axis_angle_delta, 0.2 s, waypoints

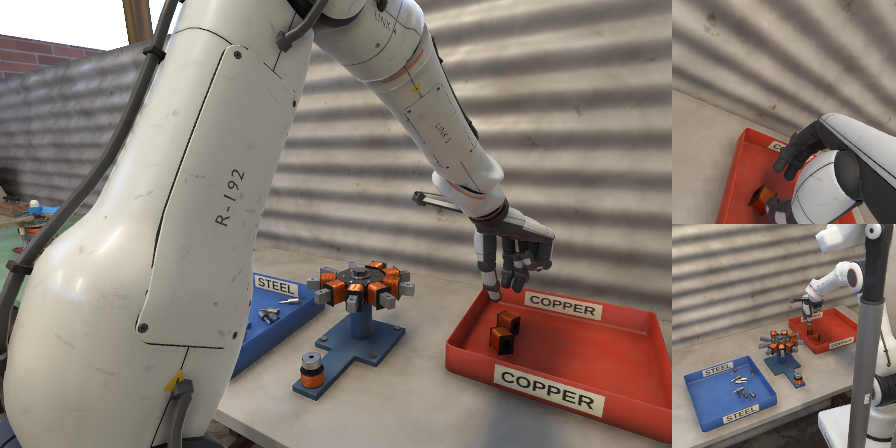R 758 15 105, 13 -4 -99, 97 -19 13, 35, tips 21 38 176, 33 95 178, 9 94 178, -14 57 93, -30 55 83. Base. Camera 33 -207 414, 71 66 -24, 67 -74 -3

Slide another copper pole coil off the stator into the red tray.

position: -2.3 3.0 3.1; rotation: -0.07 0.14 0.99 7.4; gripper: 3.5; thumb: -0.1 -0.1 0.0; index: 0.0 0.0 0.0; middle: 0.0 0.0 0.0; ring: 0.0 0.0 0.1; little: 0.0 0.1 0.1
base: 0.0 0.0 0.0
